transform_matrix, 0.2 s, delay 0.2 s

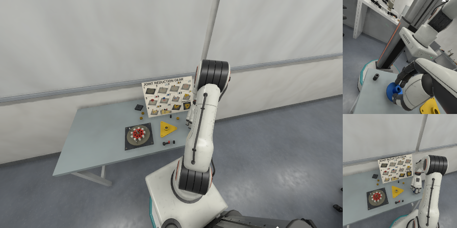R 347 -269 51, -5 3 -100, -76 65 5, 30, tips 22 41 177, 33 92 178, 9 91 178, -15 57 94, -30 55 85. Camera 9 119 804, 56 -30 -77, -47 -88 0
matrix: -0.646 -0.762 -0.046 0.347 -0.763 0.645 0.027 -0.269 0.009 0.053 -0.999 0.051; gripper: 0.030; thumb: 0.022 0.041 0.177; index: 0.033 0.092 0.178; middle: 0.009 0.091 0.178; ring: -0.015 0.057 0.094; little: -0.030 0.055 0.085

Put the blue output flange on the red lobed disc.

matrix: -0.646 -0.762 -0.046 0.347 -0.763 0.645 0.028 -0.268 0.009 0.053 -0.999 0.051; gripper: 0.014; thumb: 0.022 0.049 0.177; index: 0.033 0.083 0.178; middle: 0.009 0.083 0.178; little: -0.029 0.055 0.085
